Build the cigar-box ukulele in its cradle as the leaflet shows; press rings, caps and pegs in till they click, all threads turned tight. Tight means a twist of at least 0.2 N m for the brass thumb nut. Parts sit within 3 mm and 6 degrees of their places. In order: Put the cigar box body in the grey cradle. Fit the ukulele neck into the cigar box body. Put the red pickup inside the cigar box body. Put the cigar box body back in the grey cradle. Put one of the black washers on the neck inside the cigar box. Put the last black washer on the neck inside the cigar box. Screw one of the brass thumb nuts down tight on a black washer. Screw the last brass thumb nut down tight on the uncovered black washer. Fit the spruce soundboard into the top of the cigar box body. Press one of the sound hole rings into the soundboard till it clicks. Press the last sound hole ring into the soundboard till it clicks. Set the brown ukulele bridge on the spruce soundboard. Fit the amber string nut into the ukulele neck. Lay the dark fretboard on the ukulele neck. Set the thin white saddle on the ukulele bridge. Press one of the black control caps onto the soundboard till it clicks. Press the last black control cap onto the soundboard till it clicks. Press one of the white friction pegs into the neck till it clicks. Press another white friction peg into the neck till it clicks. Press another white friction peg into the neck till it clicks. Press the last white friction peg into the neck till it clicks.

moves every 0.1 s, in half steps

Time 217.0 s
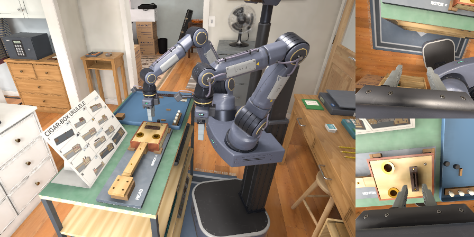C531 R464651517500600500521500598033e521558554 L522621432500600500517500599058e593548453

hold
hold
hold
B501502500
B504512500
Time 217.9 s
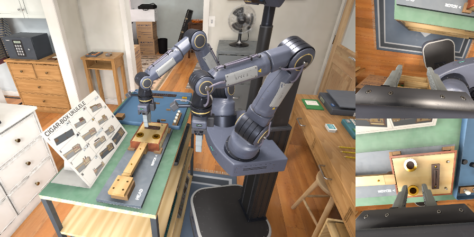C531 R460651497500600500521500598033e517558538 L517621413500600500516500599058e589548437

B517550501
B515542501
B510527500
B504512500
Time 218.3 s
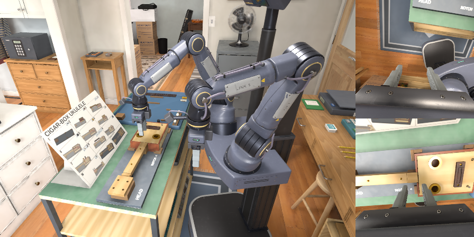C531 R457651481500600500521500598033e514557520 L514621397500600500516500599058e586548420

R497502508
hold
hold
hold
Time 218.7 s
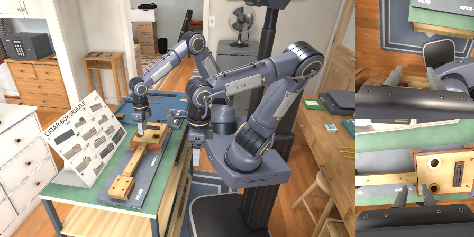C531 R457651482500600500521500598033e514557519 L515621398500600500516500599058e586548419

hold
hold
hold
R498490516
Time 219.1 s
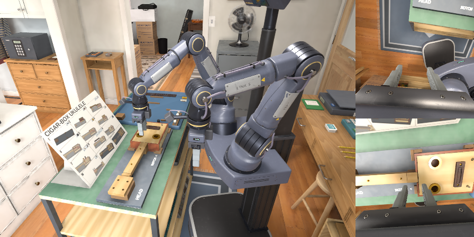C531 R457651482500600500521500598033e514557519 L515621398500600500516500599058e586548419

R502478536
R504476570
R508482599500500500497
R510486620
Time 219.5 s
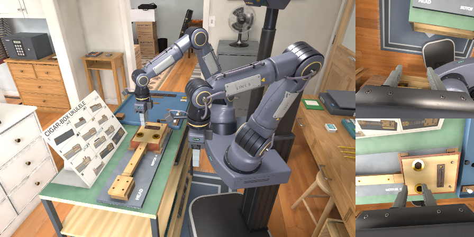C531 R459645498499600500521501598031e518554528 L515621398500600500516500599058e586548419

R511492629
R511498633
R511502636
R514504635
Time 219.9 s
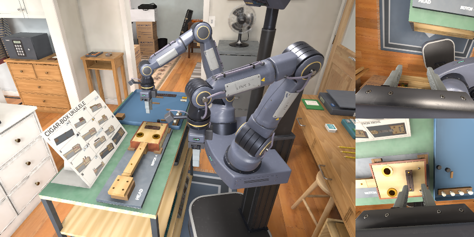C531 R462644525499600499521501598030e525550543 L515621398500600500516500599058e585548419

R516504629
R520504634501500498497
R525504633
R532504631
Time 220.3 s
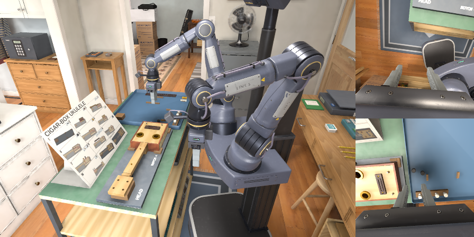C531 R467644553499600500520501598030e531550554 L515621398500600500516500599058e585548419

R534504628501500498496
R539504628
R544504625
R551504622
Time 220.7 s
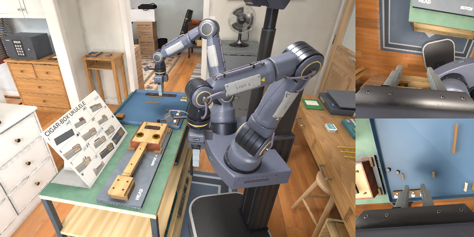C531 R477644582500600500520500598026e538550561 L515621398500600500516500599058e585548419

R555504623
R561504622
R561504615500500500497
R564506614
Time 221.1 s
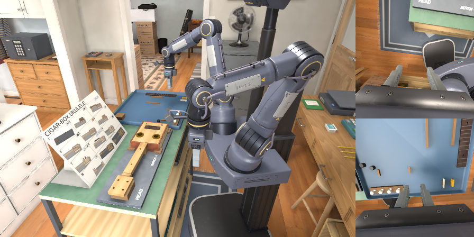C531 R489644604499600500520500598026e539550564 L515621398500600500516500599058e585548419

R570512616
R569524613
R565536608501500498496
R562556603
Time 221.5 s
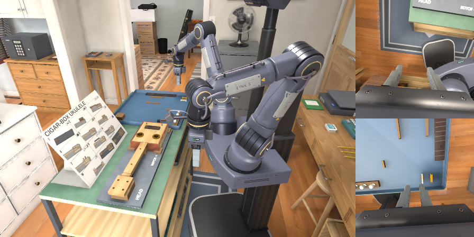C531 R505652629500600499520501598021e529556570 L515621398500600500516500599058e585548419

R556576594
R541592571
R525594545e477530533
R511578523
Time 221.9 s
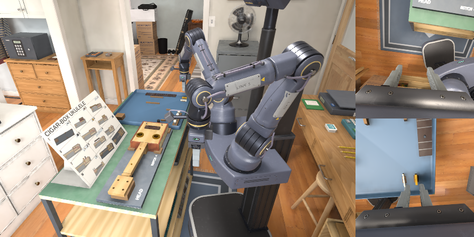C531 R512668639500600499520501598021e521565579 L515621398500600500516500599058e585548419

R502556511
R498532506
hold
hold
hold
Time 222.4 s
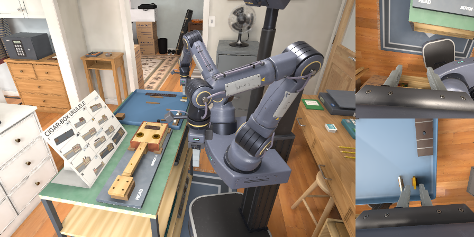C531 R512673640500600500520500598021e518568582 L515621398500600500516500599058e585548419

hold
hold
R499502504
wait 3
R497522505
R495542504
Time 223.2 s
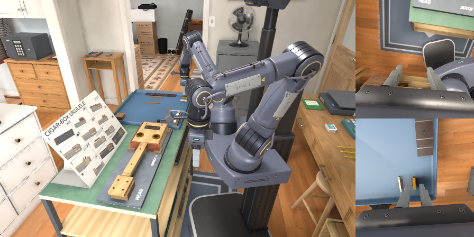C531 R512676640500600500520500598021e518569582 L515621397500600500516500599058e585548419

R495548504
R496538502
R498524503
hold
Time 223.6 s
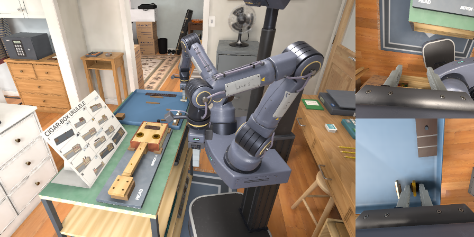C531 R512682640500600500520500598021e515573585 L515621398500600500516500599058e585548419

R498504503
R498502503500500500479
hold
R498504503
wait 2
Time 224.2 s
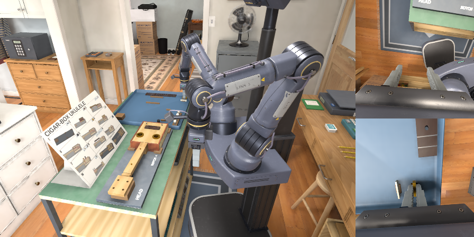C531 R512682640500600500520500598006e515573585 L515621398500600500516500599058e585548419

hold
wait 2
R496486502
R493464500
R484438484
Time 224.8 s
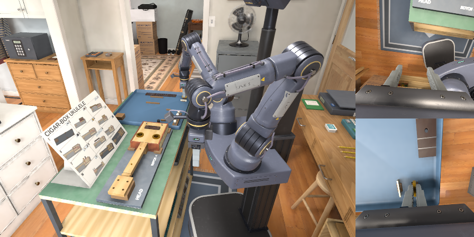C531 R511678639500600500520500598006e517571584 L515621398500600500516500599058e585548419

R474424464
R458428438
R443440418
R436458408
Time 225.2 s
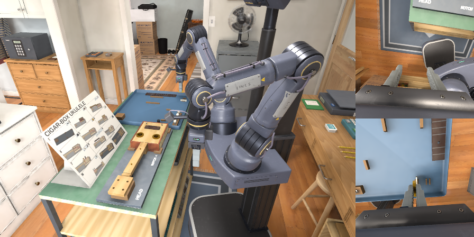C531 R503663627500600501520500598006e524559572 L515621397500600500516500599058e585548419

R432472402
R430484401
R428490397498502499500e552468461
R428494397e542474466
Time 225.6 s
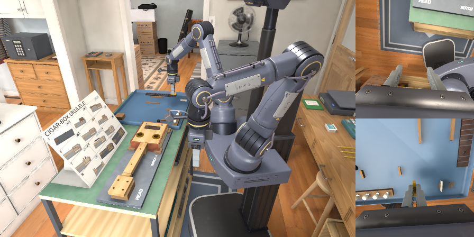C531 R490657605500600500521500598006e529553563 L515621398500600500516500599058e585548419

R427498396
R428502395
R431502394
R435502392
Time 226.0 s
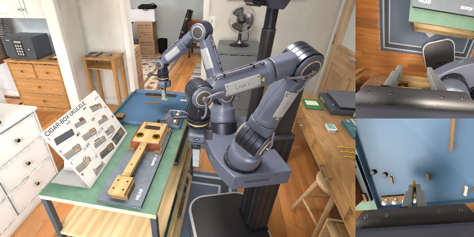C531 R476657582501600500521500598006e527552556 L515621398500600500516500599058e585548419

R437502389499500502500
R439504385
R443504383
R448502387e499494446
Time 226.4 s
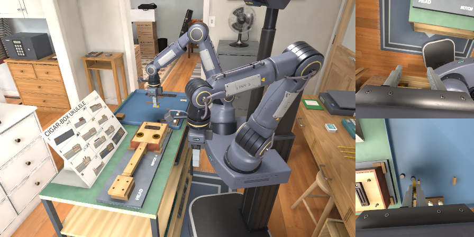C531 R465657557500600500522500598006e522552547 L515621397500600500516500599058e585548419

R450502384
R454502379
R457504378
R461504376
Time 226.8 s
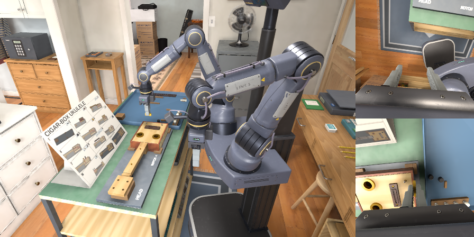C531 R456656532500600500521500598006e516554534 L515621398500600500516500599058e586548419

R464504378
R469502375
R474502378498502499500
R476502375
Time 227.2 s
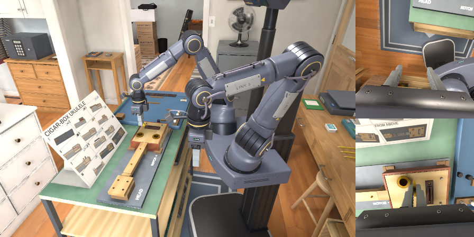C531 R450656502500600500522500597006e511559517 L515621398500600500516500599058e586548419

R479504377e507518421
R483504380
R485504379
R484504381
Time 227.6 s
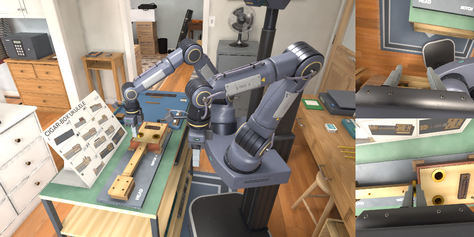C531 R448656479500600500522500597006e510564506 L515621397500600500516500599058e586548419

R486506385499500502500
R486506389
R487508390
R487510397
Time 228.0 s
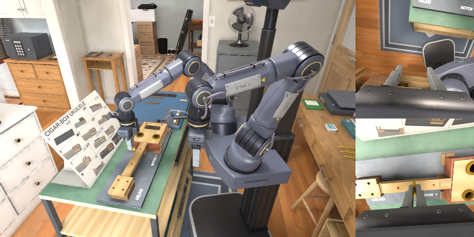C531 R446657455500600500523500597006e508574494 L515621398500600500516500599058e586548419

R488512403
R489516411
R490520421
R492526443
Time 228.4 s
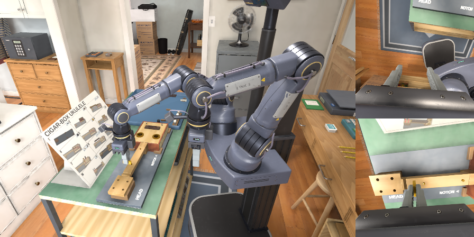C531 R445659436500600500523500597006e504587484 L515621397500600500516500599058e586548419

R494528467
R495522487498502499500
hold
hold
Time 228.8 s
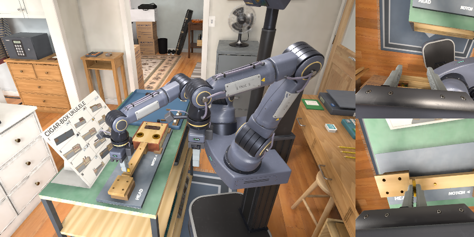C531 R444663431500600499523501597006e502593482 L515621398500600500516500599058e586548419

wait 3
R497502500
hold
hold
R499504502
hold
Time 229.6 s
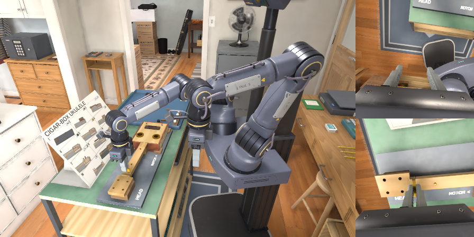C531 R444663431500600499523501597006e502593482 L515621398500600500516500599058e586548419

hold
R499506502
R499510502500498500500
R499512502
R497512500
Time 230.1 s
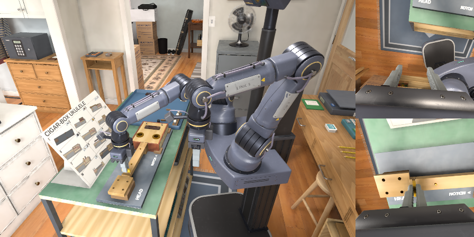C531 R444664431500600500522500597006e502594481 L515621398500600500516500599058e586548419

R497510500
R497510500502500501500
R499510502
R499510502
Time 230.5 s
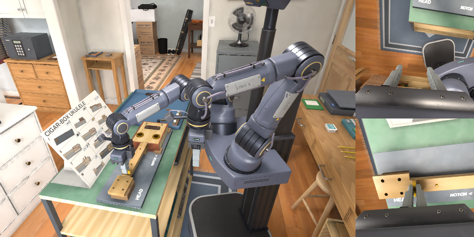C531 R444665431499600500522500597006e502594481 L515621398500600500516500599058e586548419

R499508502
R499508502
R499510502
R496510502
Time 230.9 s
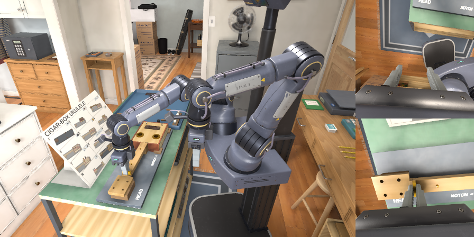C531 R445667431499600500522500597006e502594481 L515621398500600500516500599058e586548419

R496508502
hold
hold
R499506502500500500510
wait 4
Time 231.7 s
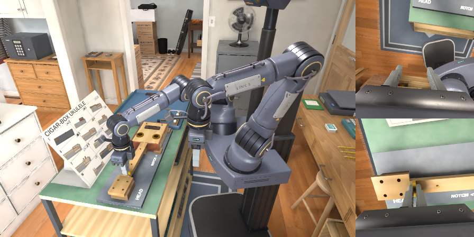C531 R444667431499600500522500597006e502595481 L515621398500600500516500599058e586548419

hold
hold
hold
R496492502
